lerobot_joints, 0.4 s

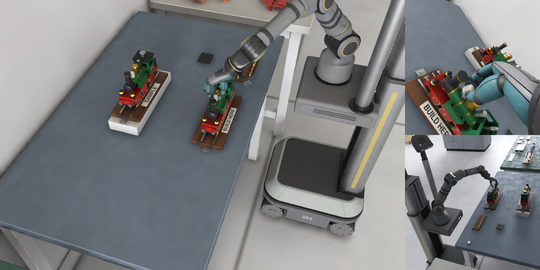R joints -37 30 26 76 -47 55 64, 423 420 147, 0 0 -100, 97 24 0, 11, tips 13 28 104, 20 51 105, 5 52 105. Torso joints 464. Base. Camera 143 1389 1061, 22 -64 -74, -95 -31 -1
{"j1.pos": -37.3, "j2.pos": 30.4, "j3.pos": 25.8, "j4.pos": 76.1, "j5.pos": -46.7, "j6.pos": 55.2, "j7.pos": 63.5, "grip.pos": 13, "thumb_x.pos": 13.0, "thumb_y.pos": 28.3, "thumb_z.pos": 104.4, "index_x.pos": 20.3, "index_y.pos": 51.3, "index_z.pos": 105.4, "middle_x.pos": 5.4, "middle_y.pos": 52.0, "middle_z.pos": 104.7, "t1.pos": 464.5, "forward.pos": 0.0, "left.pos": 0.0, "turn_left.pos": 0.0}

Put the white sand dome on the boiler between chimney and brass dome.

{"j1.pos": -37.2, "j2.pos": 29.5, "j3.pos": 25.2, "j4.pos": 79.4, "j5.pos": -47.7, "j6.pos": 51.9, "j7.pos": 65.7, "grip.pos": 0, "thumb_x.pos": 13.9, "thumb_y.pos": 39.0, "thumb_z.pos": 100.9, "index_x.pos": 19.1, "index_y.pos": 45.0, "index_z.pos": 103.5, "middle_x.pos": 5.3, "middle_y.pos": 47.7, "middle_z.pos": 103.0, "t1.pos": 464.5, "forward.pos": 0.0, "left.pos": 0.0, "turn_left.pos": 0.0}
